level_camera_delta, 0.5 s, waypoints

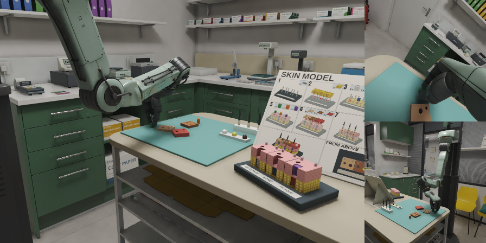R -124 310 1116, -4 100 3, -71 -5 70, 0, tips 19 42 149, 21 70 150, 8 53 89, -13 48 79. Base. Camera 347, 0 27 96, 100 -1 0

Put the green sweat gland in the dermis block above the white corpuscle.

R517474479501512500500t501513495i502488496m500500492r500500494 B500500500
